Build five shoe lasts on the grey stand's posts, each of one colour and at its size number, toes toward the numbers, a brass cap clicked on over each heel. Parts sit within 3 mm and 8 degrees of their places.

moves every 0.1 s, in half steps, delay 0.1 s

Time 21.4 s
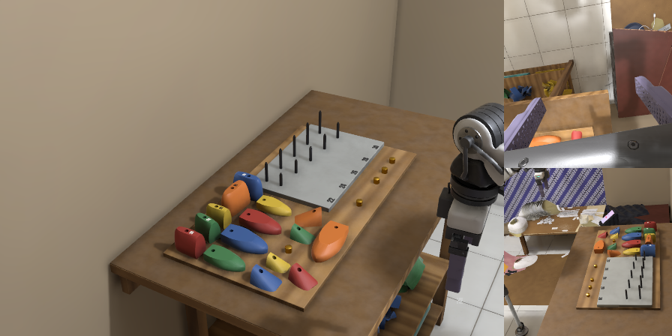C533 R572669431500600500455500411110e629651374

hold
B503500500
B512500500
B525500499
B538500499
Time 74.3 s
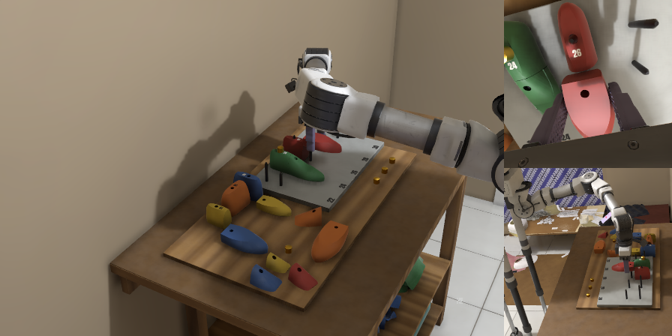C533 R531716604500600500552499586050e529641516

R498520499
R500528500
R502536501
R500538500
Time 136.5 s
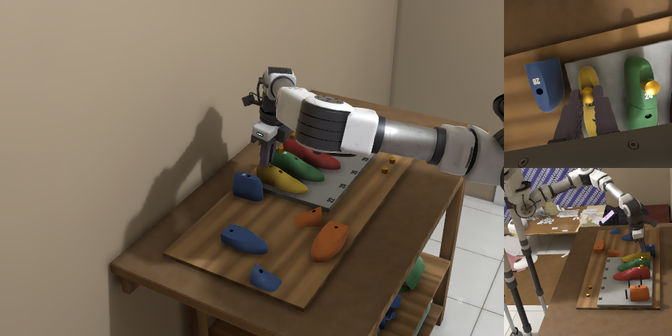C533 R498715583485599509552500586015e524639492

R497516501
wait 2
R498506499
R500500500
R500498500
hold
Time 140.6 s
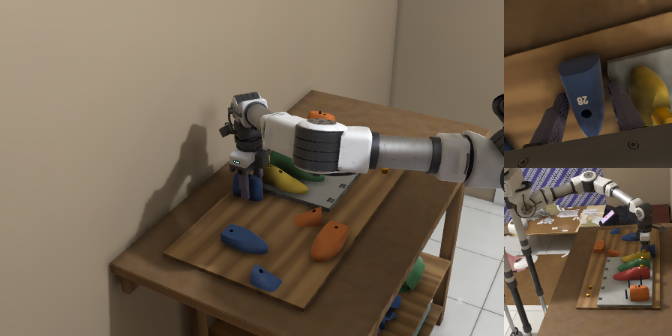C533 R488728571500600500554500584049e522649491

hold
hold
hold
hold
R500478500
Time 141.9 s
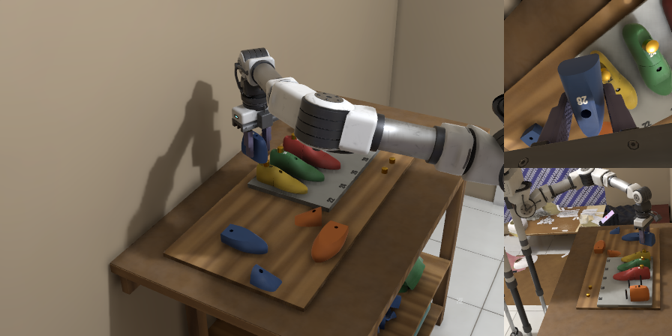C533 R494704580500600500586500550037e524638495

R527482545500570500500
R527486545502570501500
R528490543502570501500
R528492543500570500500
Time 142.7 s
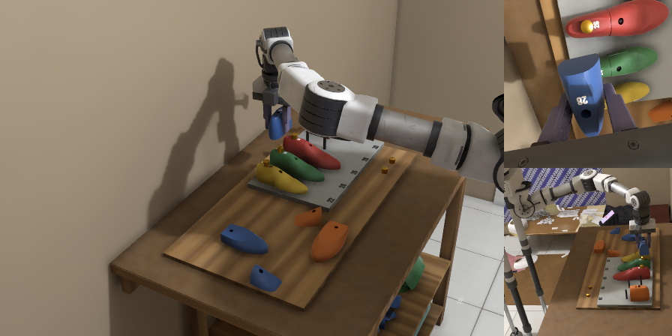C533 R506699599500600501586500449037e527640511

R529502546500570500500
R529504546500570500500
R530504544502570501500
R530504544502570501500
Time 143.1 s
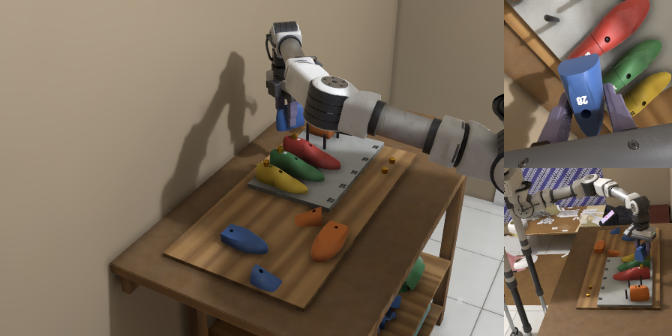C533 R513700609500600500549500413037e530642520

R528506543500570500500
R530510544500570500500
R530510544500570500500
R530510544500570500500
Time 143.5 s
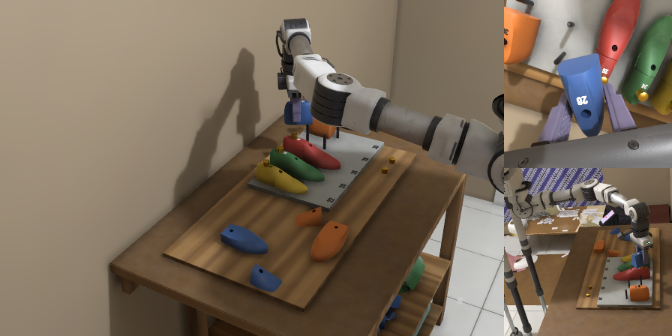C533 R519702619500600501498501400037e534645529

R529512542500566500500
R524516534500556500500
R518516526500542500500
R508508514502522501500
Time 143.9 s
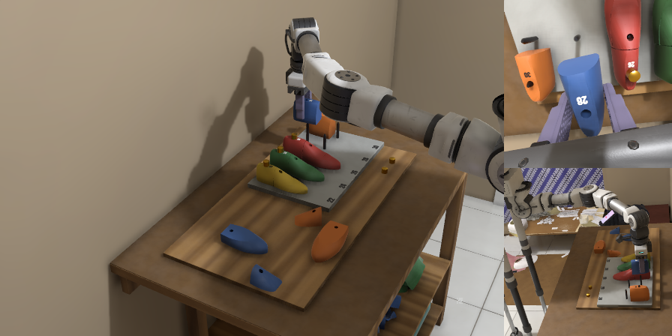C533 R525705627501600500454500411037e539648538

hold
R498498499500500500500
hold
hold
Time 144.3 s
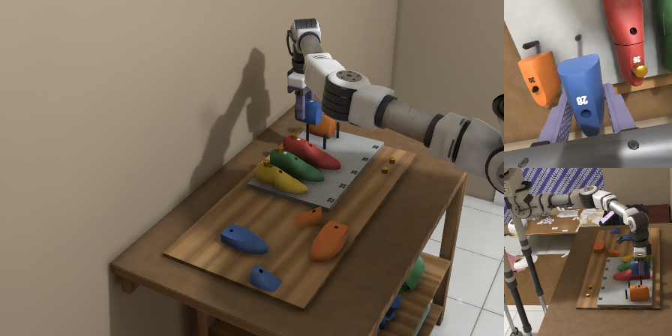C533 R525705629500600501449501414037e540648540

R501506498
R501512498
R500516500
R500518500
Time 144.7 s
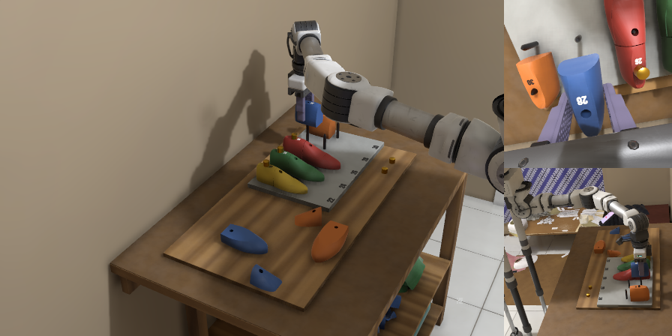C533 R525707629500600501449501414037e540649540

R500528500
R500538500
R500546500
R500550500
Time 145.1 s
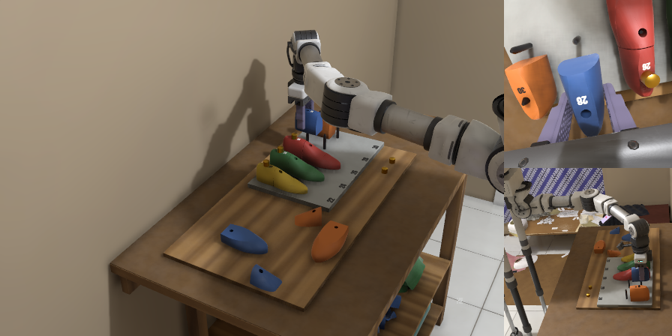C533 R525714629500600500449501414037e540652540

R500548500
R500540500
R500526500
R500510500
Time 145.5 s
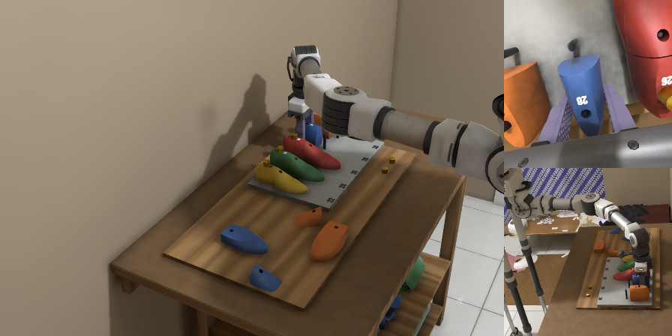C533 R525724629500600500449501414037e540657540

R500502500
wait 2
R501502498500500500514
R501502498500500500509
hold
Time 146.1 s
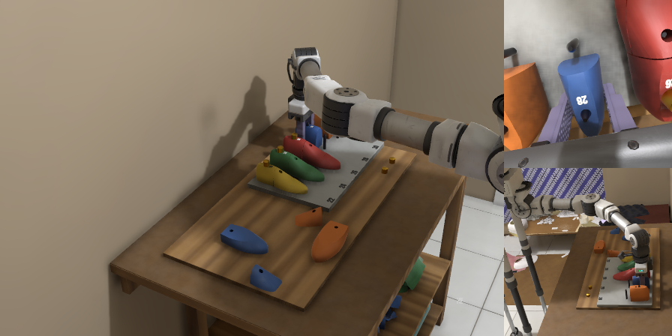C533 R525725629500600501449501414037e540658540

R500502500
hold
hold
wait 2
R500478500
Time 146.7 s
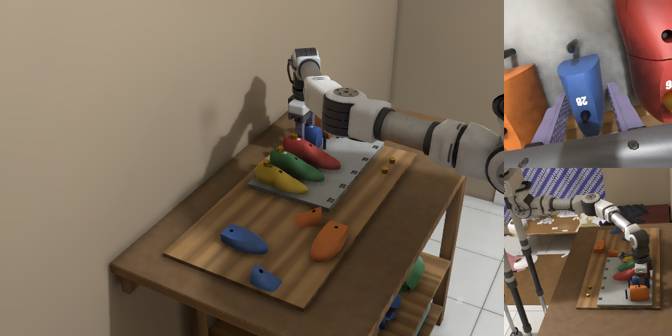C533 R526725629500600500449501414046e540658540

R500456500
R500436500
R497430496500498500520
R489444478500480500500
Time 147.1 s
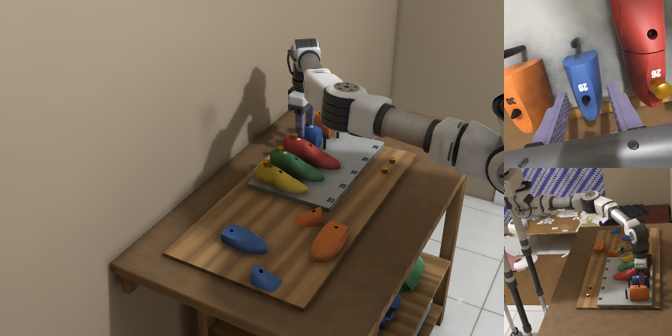C533 R526717629500600501449501414046e540654540

R480464454498460499500
R469482437500444500500
R465492428500436500500
R464496425500432500500
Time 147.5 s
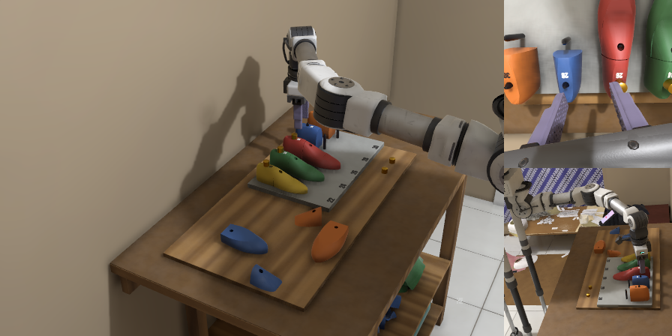C533 R522708620500600501473501404059e534648531

R465498423500432500500
R465502423498432499500
R465504423498432499500
R464504425500432500500
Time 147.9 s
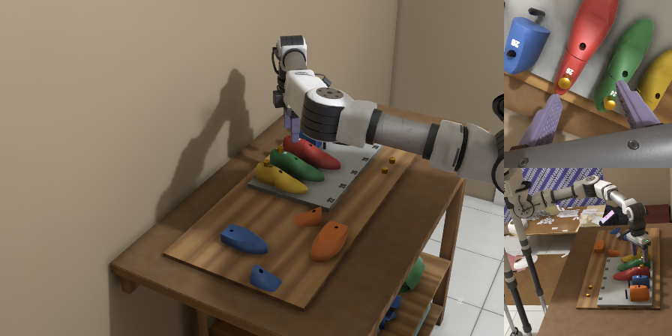C533 R514707603500600501524501403066e527646514

R464504425500432500500
R465506423500432500500
R465508423500432500500
R465508423500432500500
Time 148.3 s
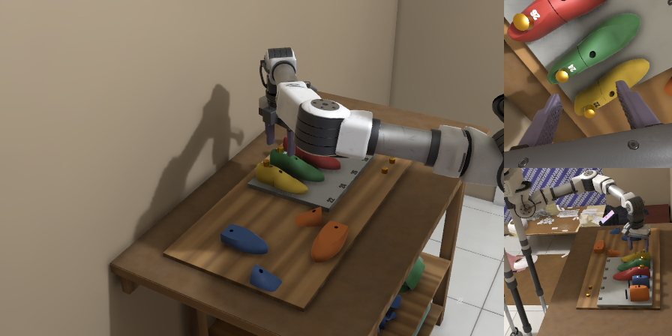C533 R507708586499600501569501427066e524644498

R465508423501432498500
R465510423501432498500
R464510425498432499500
R464510425498432499500
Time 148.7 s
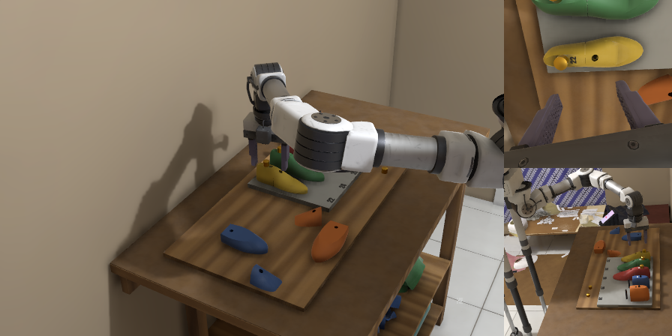C533 R499710569500600501596501471066e523643483

R465512423500432500500
R466514421500432500500
R467514424500432500500
R466514426500432500500
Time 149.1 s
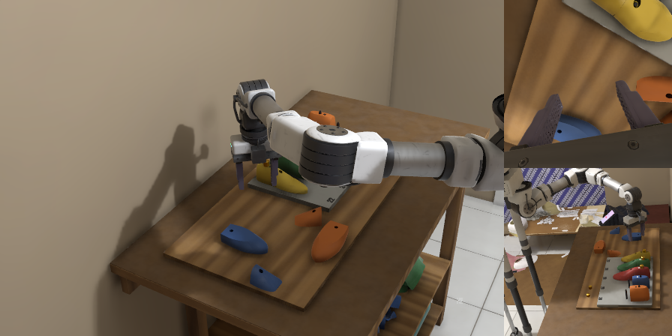C533 R492713553500600501598500522066e525642470

R464516425498432499500
R465520423498432499500
R468522427500436500500
R475524442500450500500
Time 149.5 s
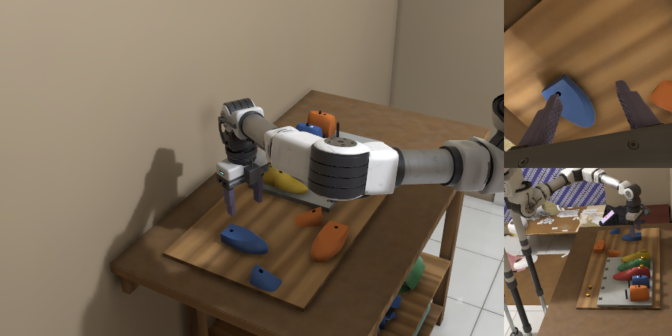C533 R484717536500600500574500568066e527642459

R482522462500466500500
R490514481500482500500
hold
hold
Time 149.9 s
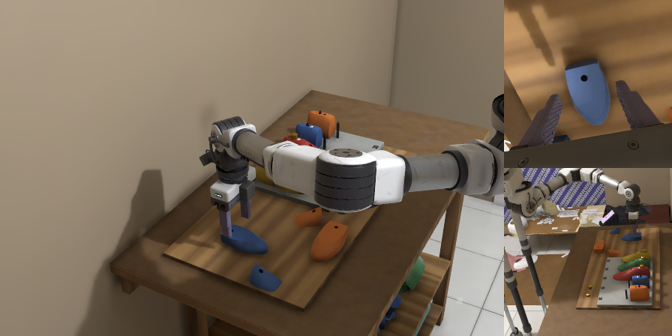C533 R480721527500600501552499585066e529643454

hold
R500512500500500500500
R498526499
R498536499
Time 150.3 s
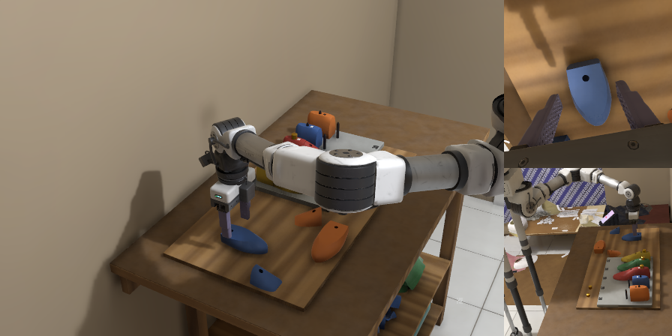C533 R480722527500600500552499586066e529644454

R500540500
R502536501
R500526500
R500512500
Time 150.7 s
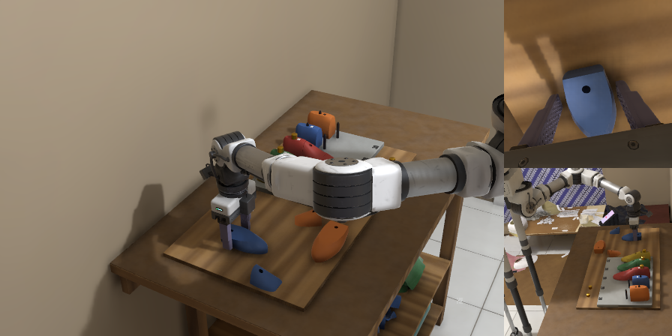C533 R480730527501600500552499586066e528648454

hold
hold
R500500500500500500477
hold
hold
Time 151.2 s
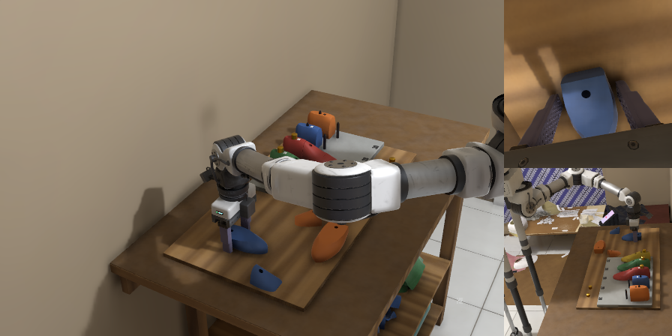C533 R480732527500600501552499586066e528649454

hold
hold
hold
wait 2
R504480505
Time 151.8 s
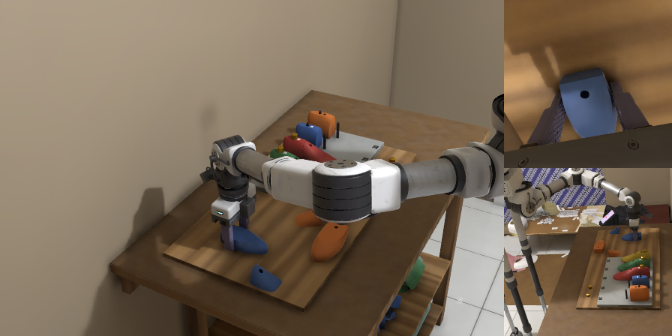C533 R480731527500600501552499586053e528649454

R509458512
R525444537
R541442562
R554452580
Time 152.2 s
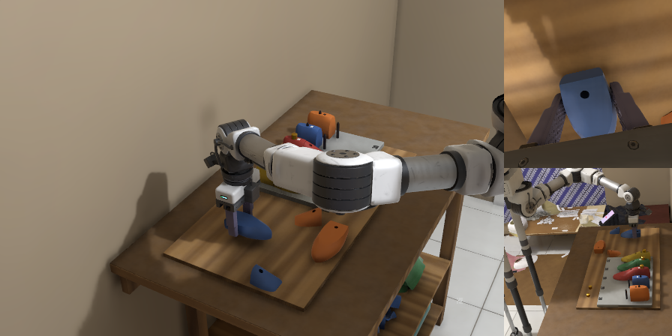C533 R484723532500600501552499586053e528644455

R558462585
R560472589
R560476589
R562482590
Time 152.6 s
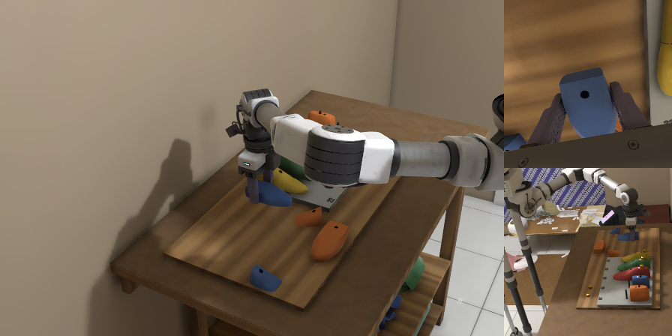C533 R496715551500600500552499586053e526639466

R562484590
R561486591
R561488591
R562490590
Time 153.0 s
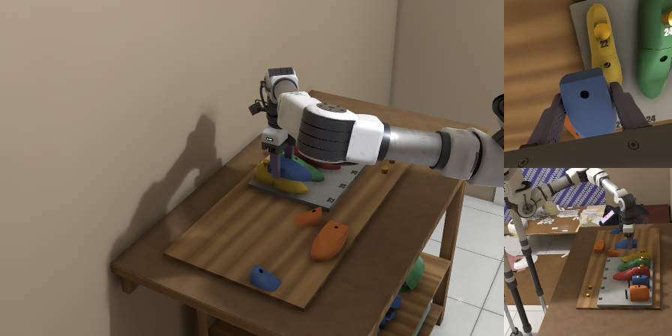C533 R509712571500600500552500586053e524637482

R562492590
R562494590
R562496590
R561496591
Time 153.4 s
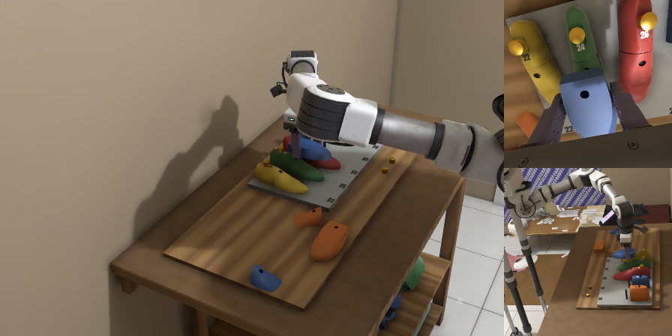C533 R523710591501600500552499586053e525637500

R561498591
R562500590
R559502583503502499500
R545506567
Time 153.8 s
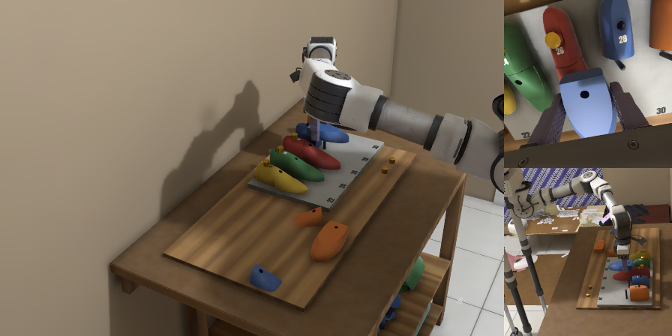C533 R536710611501600500552499586053e531639520

R530508544
R515506522500500500500
hold
hold
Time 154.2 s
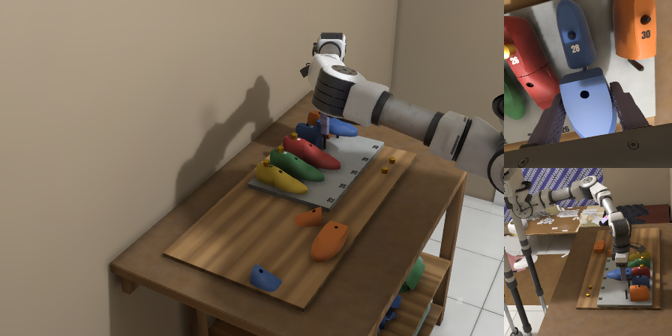C533 R542712619501600501552499585053e535641530

hold
R500508500
R500516500
R498520499
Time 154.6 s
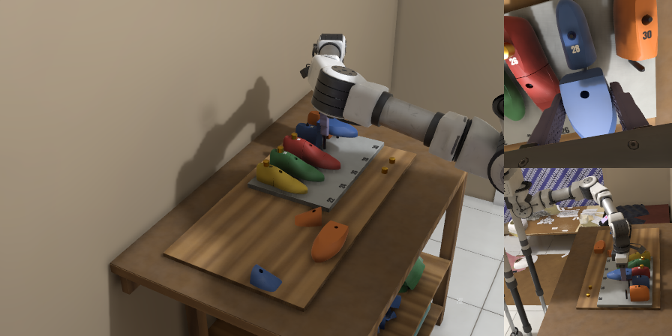C533 R542713619501600501552499585053e535641530

R498520499
R500520500
R500520500
R500528500
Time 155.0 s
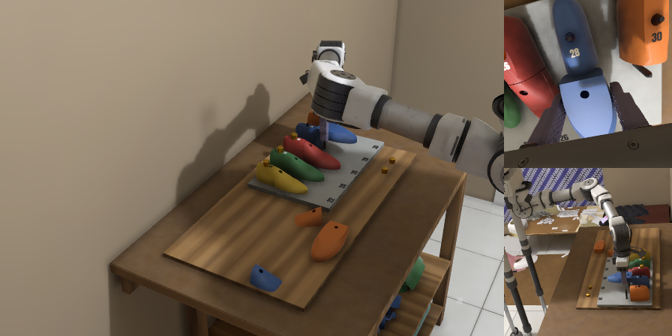C533 R541717619501600501552499585053e535644530

R500538500
R500542500
R500540500
R500526500
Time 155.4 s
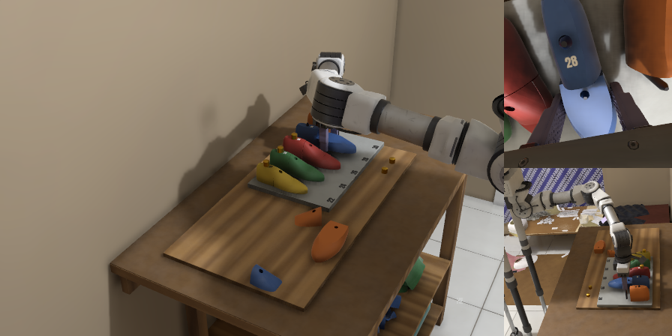C533 R541725619501600501552499585053e535648531

R500512500
hold
hold
R500502500500498500514
R500502500500498500510
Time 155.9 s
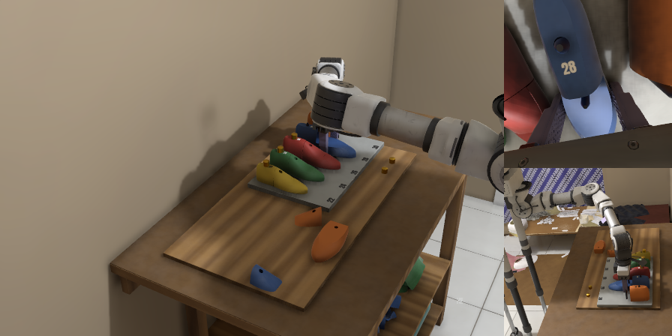C533 R541728619501600501552499585053e535649531

R500502500500500500500
hold
hold
hold
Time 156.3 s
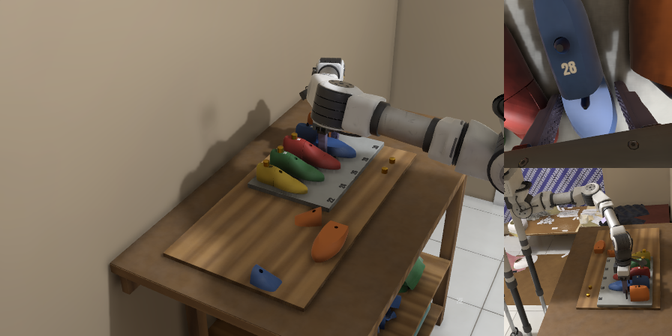C533 R541728619501600501552499585063e535650531

hold
hold
R500478500
R500452500
R500432500
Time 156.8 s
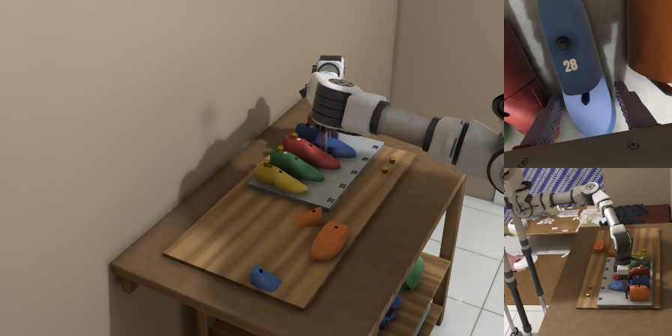C533 R541725619501600501552499586063e535649531

R498428495500500500491
R490448474
R476472445
R464488420
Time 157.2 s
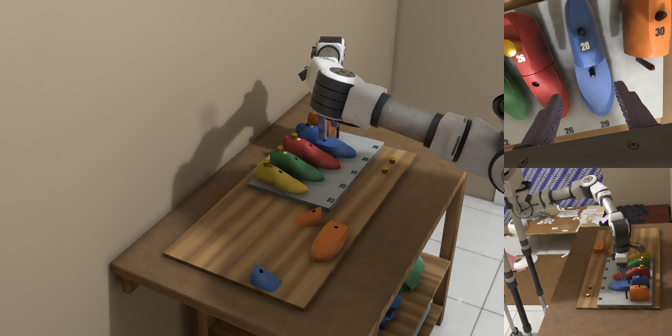C533 R540713615501600501552499585063e534641527

R459496406e465490407
R458502399e468496402
R456504398
R456504398
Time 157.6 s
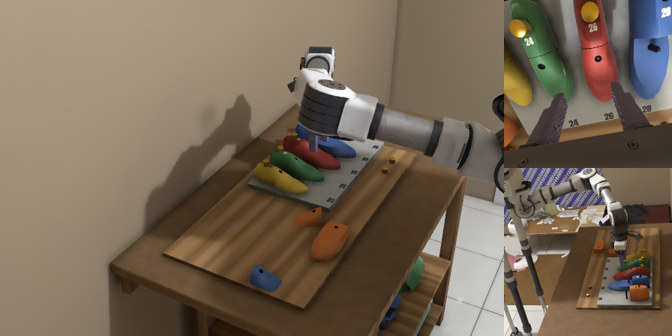C533 R531712595501600501552498586054e527638508

R456504398
R455506399497500501500
R455506399
R456508398
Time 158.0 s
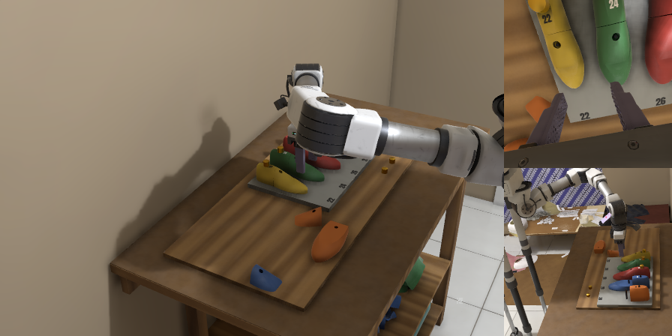C533 R522713572500600501552499585054e524636486

R456508398
R457508400
R457508400
R455508399
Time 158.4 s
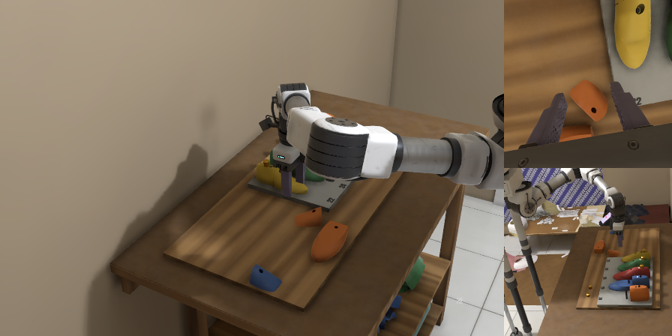C533 R513715550500600501552499585054e527635466

R455508399
R458510399
R456510398
R455512399
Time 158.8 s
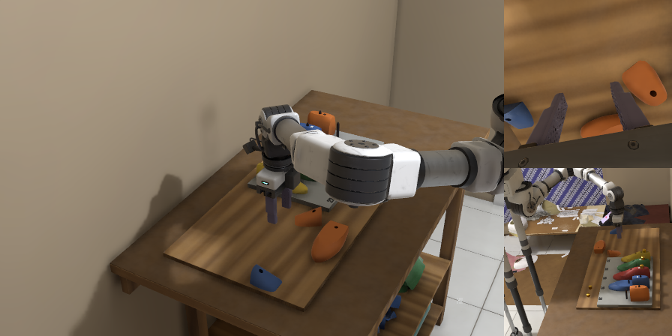C533 R504716528500600501552499585054e533636448

R455512399
R457514400
R459514406
R468514427
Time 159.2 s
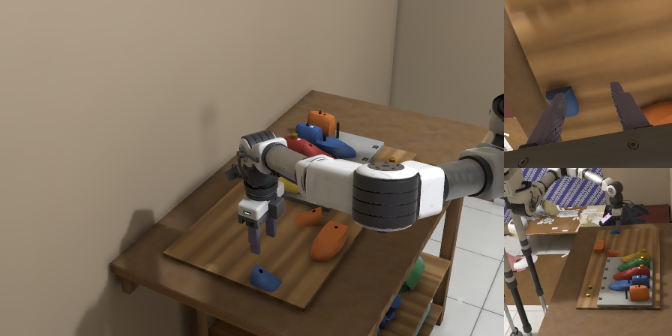C533 R494719506500600500552499585054e540637434

R479514452
R489508475
hold
R501500498
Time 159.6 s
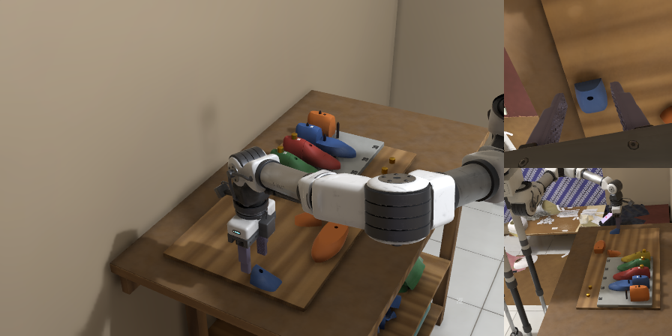C533 R490721497500600500552499585054e544639429

hold
R500502500
R499512502
R499524502
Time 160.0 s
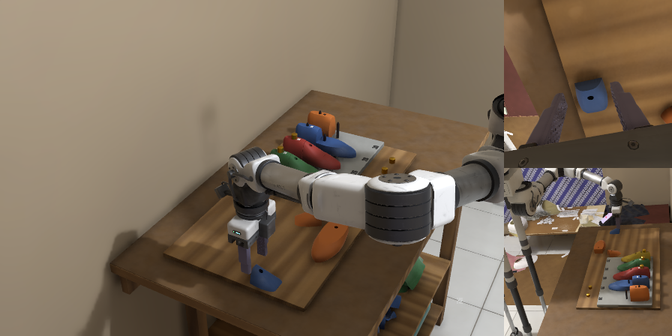C533 R490722497500600500552500586054e544639429

R500536500
R500540500
R500536500
R499524502
